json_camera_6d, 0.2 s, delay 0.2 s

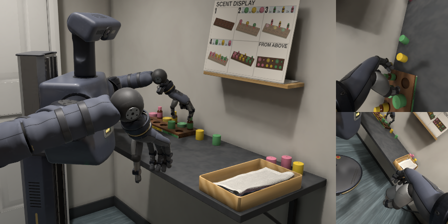R -54 150 938, -2 97 24, 48 -20 85, 62, tips 15 9 125, 21 85 125, 4 85 126, -13 86 122, -27 88 109. L 65 22 1779, 2 89 46, -99 -5 13, 54, tips 15 -12 124, 24 -82 125, 6 -82 125, -10 -40 66, -21 -39 59. Base. Camera 1342, 1 -97 -24
{"right": {"position": [-0.054, 0.150, 0.938], "rotation": [-0.877, -0.128, 0.463, 0.480, -0.202, 0.854], "gripper": 0.062, "thumb": [0.015, 0.009, 0.125], "index": [0.021, 0.085, 0.125], "middle": [0.004, 0.085, 0.126], "ring": [-0.013, 0.086, 0.122], "little": [-0.027, 0.088, 0.109]}, "left": {"position": [0.065, 0.022, 1.779], "rotation": [-0.140, 0.461, -0.876, -0.990, -0.049, 0.133], "gripper": 0.054, "thumb": [0.015, -0.012, 0.124], "index": [0.024, -0.082, 0.125], "middle": [0.006, -0.082, 0.125], "ring": [-0.010, -0.040, 0.066], "little": [-0.021, -0.039, 0.059]}, "base": [0.000, 0.000, 0.000]}

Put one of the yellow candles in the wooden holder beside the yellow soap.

{"right": {"position": [-0.054, 0.150, 0.938], "rotation": [-0.878, -0.128, 0.461, 0.478, -0.204, 0.854], "gripper": 0.062, "thumb": [0.015, 0.009, 0.125], "index": [0.021, 0.086, 0.125], "middle": [0.004, 0.086, 0.126], "ring": [-0.013, 0.086, 0.122], "little": [-0.027, 0.088, 0.109]}, "left": {"position": [0.095, 0.029, 1.752], "rotation": [-0.180, 0.460, -0.870, -0.983, -0.060, 0.172], "gripper": 0.055, "thumb": [0.015, -0.012, 0.124], "index": [0.024, -0.081, 0.125], "middle": [0.006, -0.083, 0.125], "ring": [-0.010, -0.041, 0.065], "little": [-0.021, -0.039, 0.059]}, "base": [0.000, 0.000, 0.000]}
